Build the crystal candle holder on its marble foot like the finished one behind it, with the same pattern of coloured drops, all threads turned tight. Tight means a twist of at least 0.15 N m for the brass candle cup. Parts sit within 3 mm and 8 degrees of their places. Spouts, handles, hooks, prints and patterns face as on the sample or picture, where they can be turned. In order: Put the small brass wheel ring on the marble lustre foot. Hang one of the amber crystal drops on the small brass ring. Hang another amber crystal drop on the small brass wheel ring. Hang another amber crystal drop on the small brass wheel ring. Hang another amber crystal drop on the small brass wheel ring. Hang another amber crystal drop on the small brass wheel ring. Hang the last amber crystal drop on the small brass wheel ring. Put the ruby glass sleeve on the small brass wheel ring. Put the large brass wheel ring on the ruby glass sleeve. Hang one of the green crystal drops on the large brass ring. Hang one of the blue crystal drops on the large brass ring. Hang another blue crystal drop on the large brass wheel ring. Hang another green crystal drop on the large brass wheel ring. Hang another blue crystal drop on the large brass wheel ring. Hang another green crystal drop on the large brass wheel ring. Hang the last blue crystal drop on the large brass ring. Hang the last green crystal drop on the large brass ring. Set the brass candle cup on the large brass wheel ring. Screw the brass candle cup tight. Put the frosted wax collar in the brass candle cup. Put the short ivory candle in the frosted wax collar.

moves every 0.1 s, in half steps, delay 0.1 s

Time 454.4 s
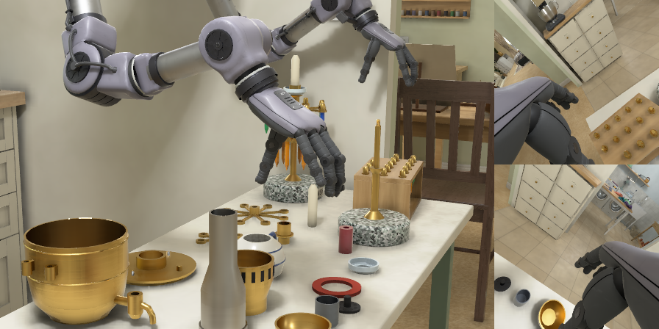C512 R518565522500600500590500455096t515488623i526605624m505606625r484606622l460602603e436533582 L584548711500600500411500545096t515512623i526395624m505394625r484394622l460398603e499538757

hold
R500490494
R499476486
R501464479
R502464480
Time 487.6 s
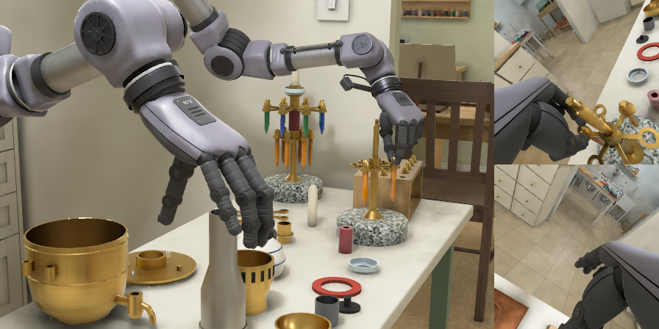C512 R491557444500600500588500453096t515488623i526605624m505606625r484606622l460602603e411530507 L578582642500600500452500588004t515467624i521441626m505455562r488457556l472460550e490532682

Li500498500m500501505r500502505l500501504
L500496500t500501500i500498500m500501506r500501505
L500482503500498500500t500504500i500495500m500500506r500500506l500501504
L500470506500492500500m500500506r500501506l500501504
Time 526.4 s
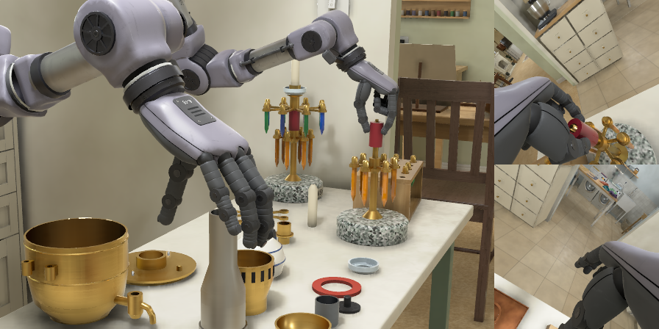C512 R490557444500600500588500453096t515488623i526605624m505606625r484606622l460602603e411530507 L568567643500600501404499529011t516472624i522437626m505455565r488458558l472460552e473541681

L500514503t500490497i499510497m500500498
Lt500488497i499511497r500500499
Lt500486496i499511496
hold
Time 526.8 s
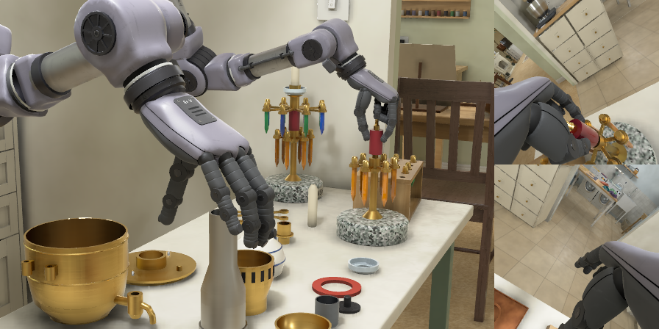C512 R491557444500600500588500453096t515488623i526605624m505606625r484606622l460602603e411530507 L568570643500600501404500529011t515473624i522439625m505455562r488457556l472460551e472541681

hold
L500504503493500505500t500487497
L502502504483500509500
L503502506476500511500
L503504506476500511500
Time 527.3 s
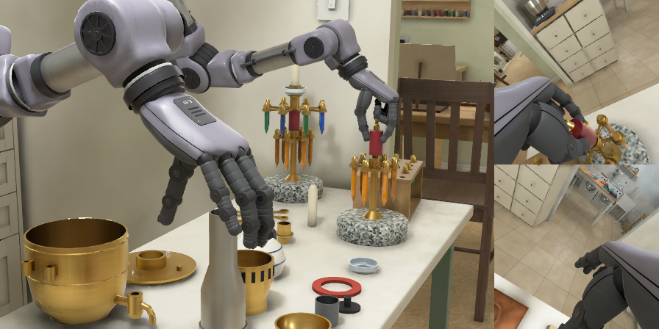C512 R490557444500600500588500453096t515488623i526605624m505606625r484606622l460602603e411530507 L568570643495600493404498529010t514472624i522439625m505455563r488457556l472460551e473540684

L503506506479500511500
L503508506482500508500
L503508506487500505500
L503506503493500505500
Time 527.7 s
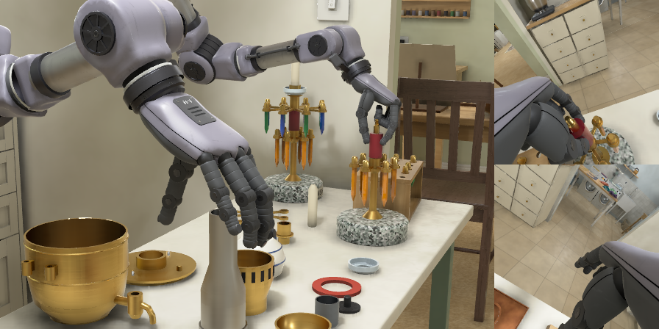C512 R490557444500600500588500453096t515488623i526605624m505606625r484606622l460602603e411530507 L568572643489597479405495530010t514472624i522439625m505455563r488457556l472460551e476535692

L503504503
hold
hold
L500500500
hold
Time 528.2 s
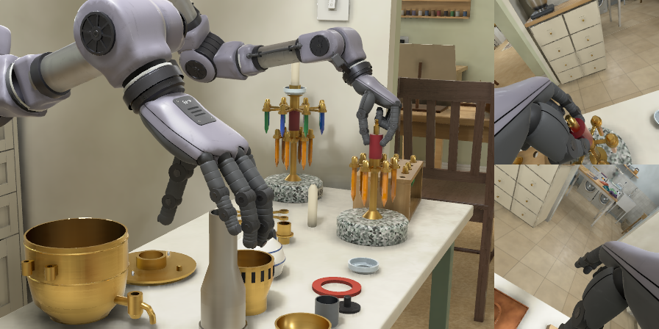C512 R490557444500600500588500453096t515488623i526605624m505606625r484606622l460602603e411530507 L568572643487596477405494530010t514473624i522439625m505455563r488457556l472460551e476535693

Lt502486496i499509497
L501500501
L500500500
hold
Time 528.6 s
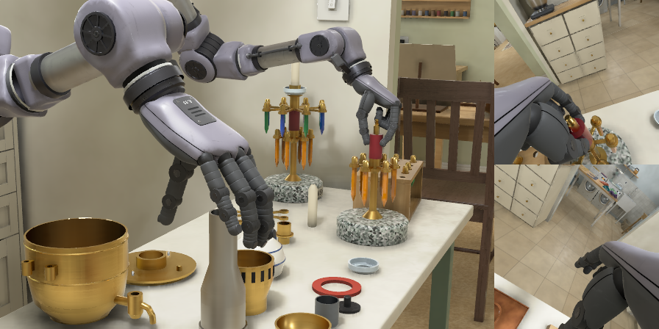C512 R490557444500600500588500453096t515488623i526605624m505606625r484606622l460602603e411530507 L568572643487596477405494530010t514472624i522439625m505455563r488457556l472460551e476535693

hold
hold
Lt502488497
Lt501494499i500505499
Lt500501500i500499500
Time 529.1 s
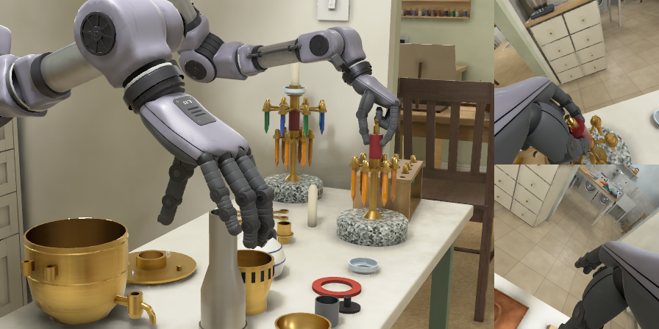C512 R490557444500600500588500453096t515488623i526605624m505606625r484606622l460602603e411530507 L568572643487596477405494530010t514472624i522439625m505455563r488457556l472460551e476535693

hold
hold
Lt500500499i500499500
Lt500501500i500498500
Lt500504500i500496500
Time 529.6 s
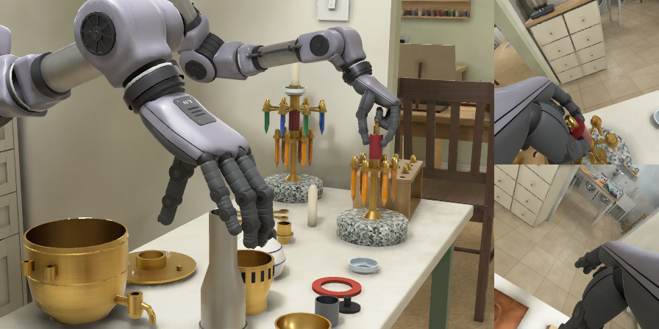C512 R491557444500600500588500453096t515488623i526605624m505606625r484606622l460602603e411530507 L568572643487596477405494530013t514474624i522437625m505455563r488457556l472460551e476535693

hold
Lt500502500i500497500m500501502r500501502l500501502
Lt501500500i500498500m500501506r500501505l500501504
L503492508t501503501i500495501m500502507r500503506l500501504
